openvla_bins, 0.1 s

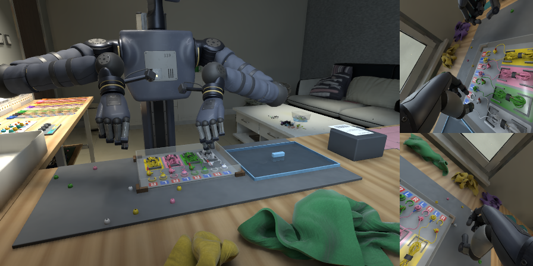R -189 37 614, 2 95 30, 30 28 -91, 11, tips 17 29 106, 17 66 108, 6 43 74, -10 40 66, -21 39 60. L 29 40 695, 18 95 25, 32 -30 90, 10, tips 15 -29 125, 15 -65 126, 7 -44 75, -10 -40 66, -21 -39 60. Base. Camera 324, -2 -95 -30

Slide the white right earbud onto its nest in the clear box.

128 128 128 128 128 128 29 128 128 128 128 128 128 128 128 128 128 128 128 128 128 128 128 134 130 128 128 128 29 128 128 128 128 128 128 128 128 128 128 128 128 128 128 128 128 128 128
